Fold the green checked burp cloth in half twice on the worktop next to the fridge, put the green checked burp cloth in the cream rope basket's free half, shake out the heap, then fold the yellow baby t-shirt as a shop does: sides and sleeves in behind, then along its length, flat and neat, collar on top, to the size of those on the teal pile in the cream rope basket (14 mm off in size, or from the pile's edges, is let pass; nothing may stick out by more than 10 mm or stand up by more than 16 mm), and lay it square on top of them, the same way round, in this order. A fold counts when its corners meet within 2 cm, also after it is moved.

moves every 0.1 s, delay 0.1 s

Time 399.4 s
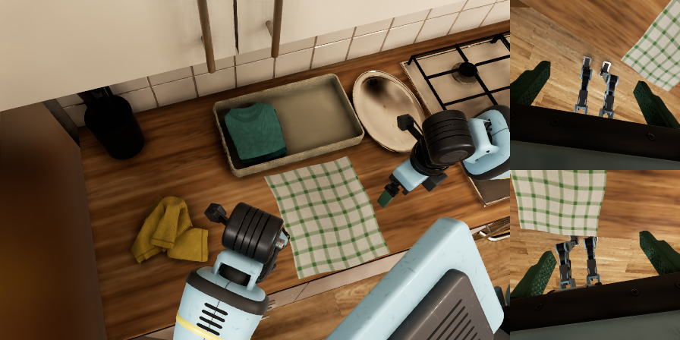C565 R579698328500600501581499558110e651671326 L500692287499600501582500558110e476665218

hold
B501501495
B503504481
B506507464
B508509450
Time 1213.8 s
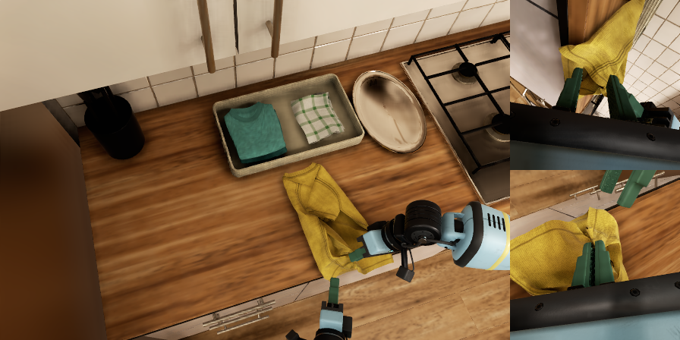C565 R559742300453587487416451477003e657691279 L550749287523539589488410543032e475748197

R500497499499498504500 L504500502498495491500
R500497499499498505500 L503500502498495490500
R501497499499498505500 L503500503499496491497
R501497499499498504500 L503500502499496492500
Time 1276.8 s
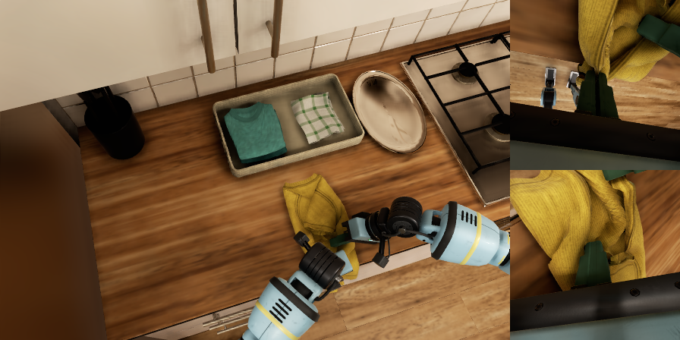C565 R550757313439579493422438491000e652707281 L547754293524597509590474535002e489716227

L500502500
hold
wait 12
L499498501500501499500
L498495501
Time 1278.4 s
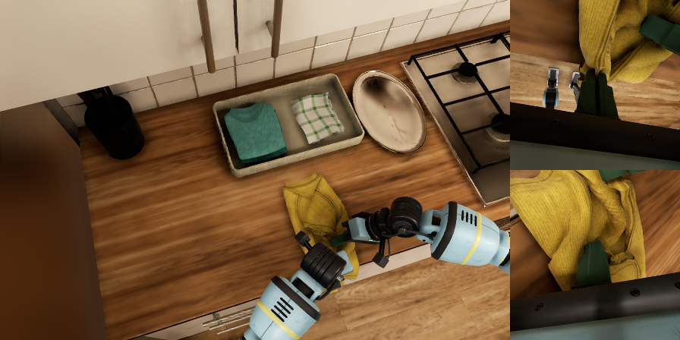C565 R550757313439579493422438491000e652707281 L547755293522597509591476535002e490716227

L497492500500501499500
L496490499501502498500
L495490499501502498500
L494491500501502498500
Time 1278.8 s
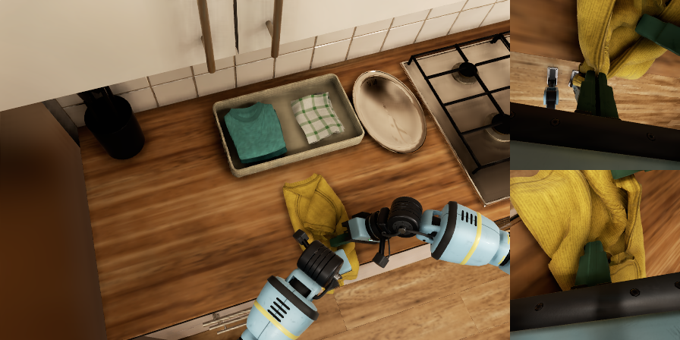C565 R550757313439579493422438491000e652707281 L546751293525596509591473533002e489716227

L494492500500502498500
L494494499500502498500
L494496499501502499500
L494498499501502499500
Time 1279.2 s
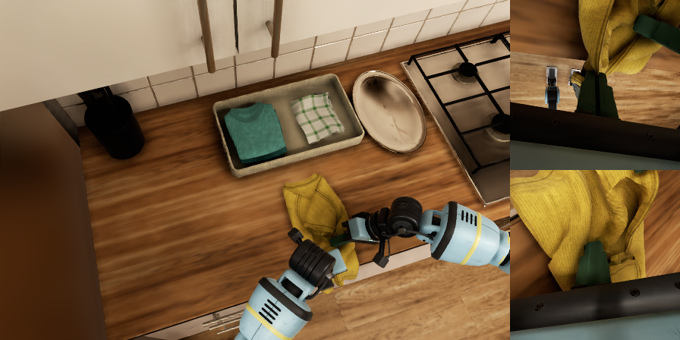C565 R550757313439579493422438491000e652707281 L544748293528595509591470530002e487715225

L493499499500502498500
L493500499500502498500
L492500499
L492501499500501499500
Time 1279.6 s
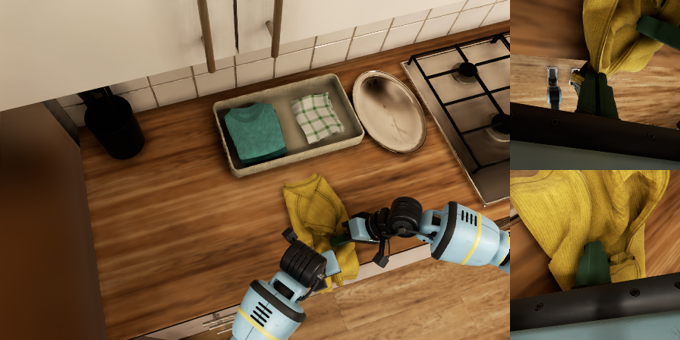C565 R550757313439579493422438491000e652707281 L541747293531595509591468527002e485715223

L491501498500501499500
L490502498501501499500
L491502498
L492502499500501499500
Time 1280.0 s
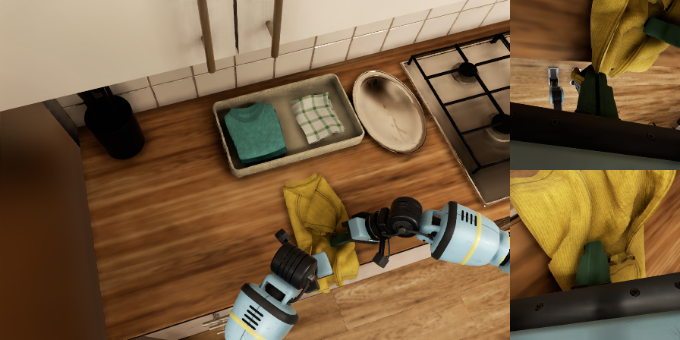C565 R550757313439579493422438491000e652707281 L537748292532594509591466525002e483716221

L494501499
L496501499
hold
hold
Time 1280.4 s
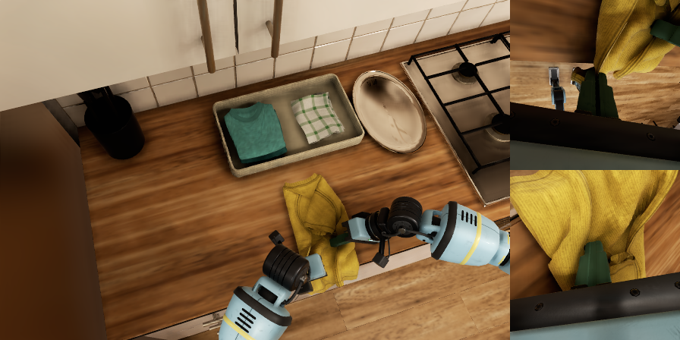C565 R550757313439579493422438491000e652707281 L534748291533594509591466524002e482717220

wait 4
L502499500500499501500
L504499501500498501500
L505498501500497502500
L506498501499496502500
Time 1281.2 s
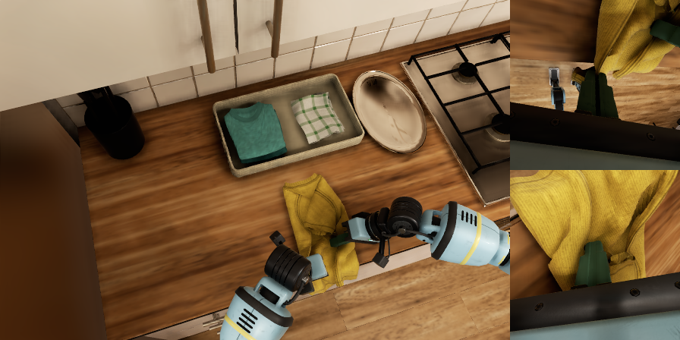C565 R550757313439579493422438491000e652707281 L535748291532594509591466526002e482716220

L507498501499495502500
L507499501499495503500
L507500501499495503500
L508500501499495502500
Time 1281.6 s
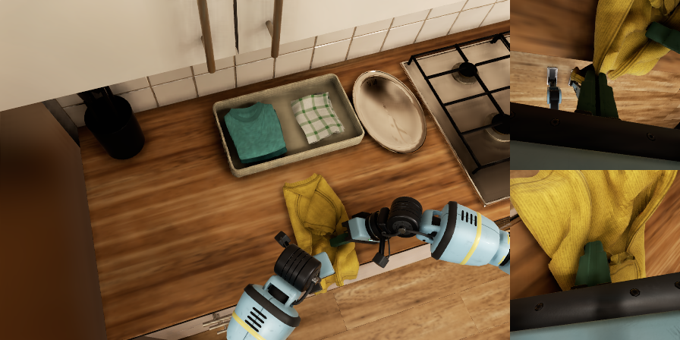C565 R550757313439579493422438491000e652707281 L538747292528595510590470532002e484715222

L507501501499495503500
L506501501499495503500
L507502501499495503500
L507503501498495503500
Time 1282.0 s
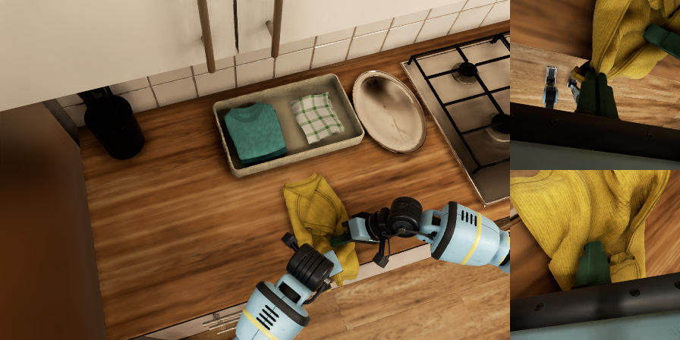C565 R550757313439579493422438491000e652707281 L541747292524597511588474539002e486714224

L507503501498495504500e506494505
L506504501498495504500
L506504501498495503500
L505504502499496503500
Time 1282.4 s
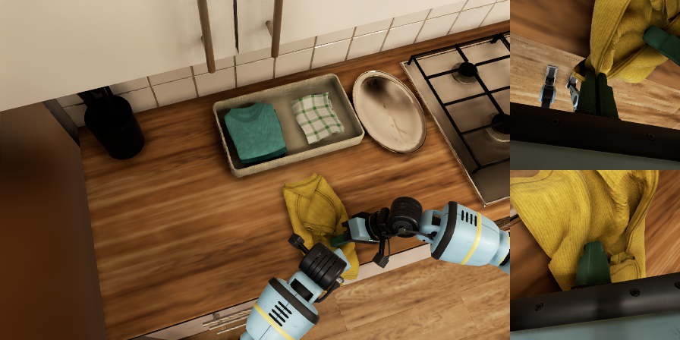C565 R550757313439579493422438491000e652707281 L544749292518598510586480547002e489712226

L505504502499496502500
L506505501499497501500
L505506501499497501500
L504507502499497501500
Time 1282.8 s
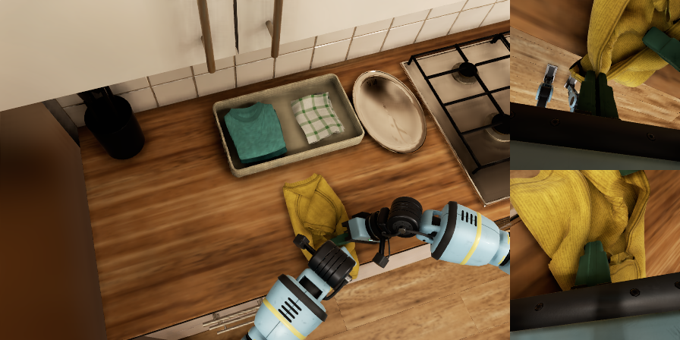C565 R550757313439579493422438491000e652707281 L546751293514599509584483552002e491712228

L504506502499498501500
L504506501499498501500
L502504501
L501503501500499501500
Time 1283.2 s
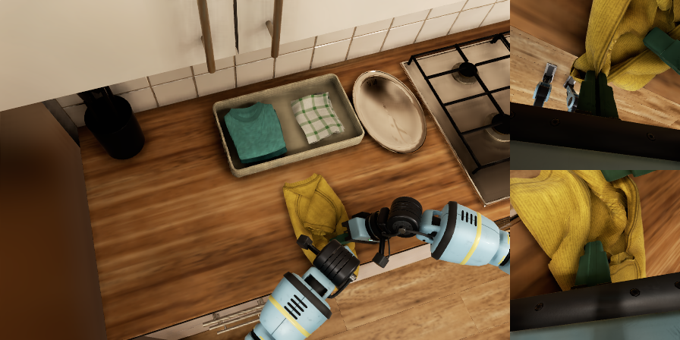C565 R550757313439579493422438491000e652707281 L548753293512599508582485555002e493713230

hold
hold
L500500500
hold
L500500500500499500510
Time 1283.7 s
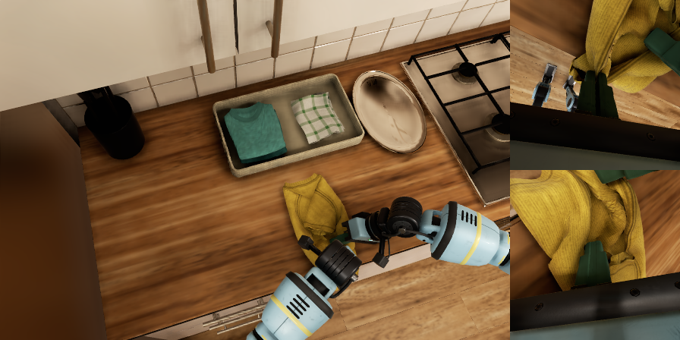C565 R550757313439579493422438491000e652707281 L549754294511599508582486556002e494713230

L500500500500499500507
L501500501500500500503
hold
L501499500500500500505
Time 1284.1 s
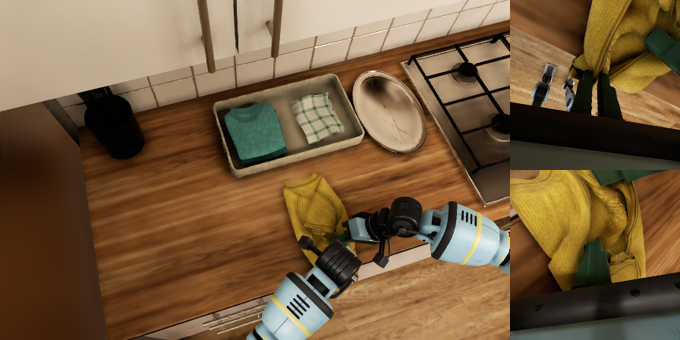C565 R550757313439579493422438491000e652707281 L549754294511599508581486556008e494713230

hold
L500497500
L500493501
L500488501
